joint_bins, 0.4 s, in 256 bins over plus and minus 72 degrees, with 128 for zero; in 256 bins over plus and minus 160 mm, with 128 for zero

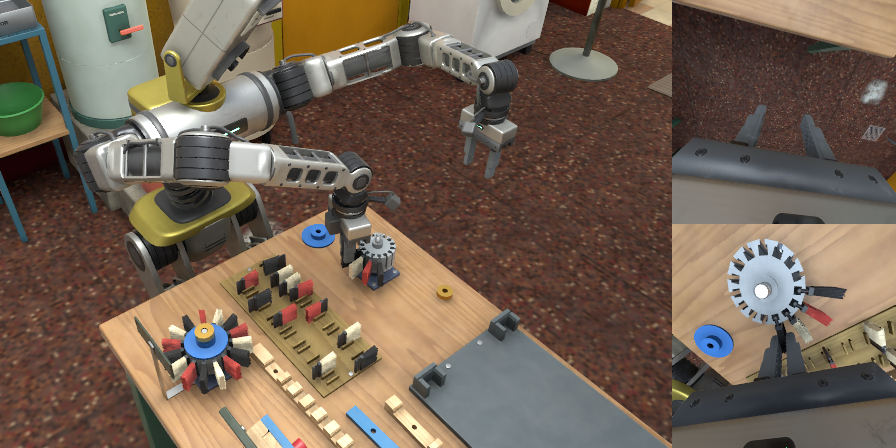R joints 118 -9 -117 85 -56 65 10, 381 97 82, 0 0 -100, 93 -36 0, 8. L joints 120 68 -108 87 -79 101 -76, 441 420 186, 0 0 -100, -100 7 0, 50. Torso joints 397. Base. Camera 1052 -566 1010, -54 51 -67, 67 74 2

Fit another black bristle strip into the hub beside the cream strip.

128 128 128 128 128 128 128 54 128 128 128 128 128 128 128 115 128 128 128 128
